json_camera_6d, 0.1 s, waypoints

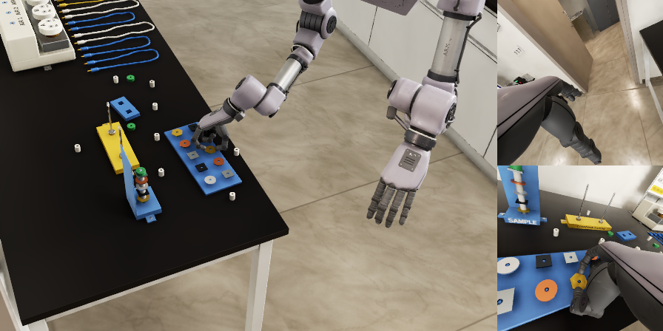R -114 -45 1845, -6 89 46, -99 -13 12, 14, tips 15 26 108, 23 65 109, 5 44 74, -11 40 65, -27 38 59. L 296 73 1332, -5 71 70, 55 -57 62, 96, tips 15 12 123, 26 -105 124, 5 -106 125, -16 -106 122, -40 -102 103. Base. Camera 1285, 5 -71 -70
{"right": {"position": [-0.114, -0.045, 1.845], "rotation": [-0.162, 0.443, -0.882, -0.985, -0.126, 0.117], "gripper": 0.014, "thumb": [0.015, 0.026, 0.108], "index": [0.023, 0.065, 0.109], "middle": [0.005, 0.044, 0.074], "ring": [-0.011, 0.040, 0.065], "little": [-0.027, 0.038, 0.059]}, "left": {"position": [0.296, 0.073, 1.332], "rotation": [-0.835, -0.417, 0.359, 0.548, -0.566, 0.616], "gripper": 0.096, "thumb": [0.015, 0.012, 0.123], "index": [0.026, -0.105, 0.124], "middle": [0.005, -0.106, 0.125], "ring": [-0.016, -0.106, 0.122], "little": [-0.040, -0.102, 0.103]}, "base": [0.000, 0.000, 0.000]}

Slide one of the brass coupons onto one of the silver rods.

{"right": {"position": [-0.113, -0.048, 1.841], "rotation": [-0.162, 0.444, -0.882, -0.985, -0.126, 0.118], "gripper": 0.000, "thumb": [0.016, 0.030, 0.106], "index": [0.023, 0.059, 0.107], "middle": [0.005, 0.043, 0.071], "ring": [-0.011, 0.040, 0.063], "little": [-0.027, 0.038, 0.056]}, "left": {"position": [0.296, 0.073, 1.332], "rotation": [-0.835, -0.418, 0.359, 0.548, -0.566, 0.616], "gripper": 0.096, "thumb": [0.015, 0.012, 0.123], "index": [0.026, -0.105, 0.124], "middle": [0.005, -0.106, 0.125], "ring": [-0.016, -0.106, 0.122], "little": [-0.040, -0.102, 0.103]}, "base": [0.001, 0.000, 0.000]}
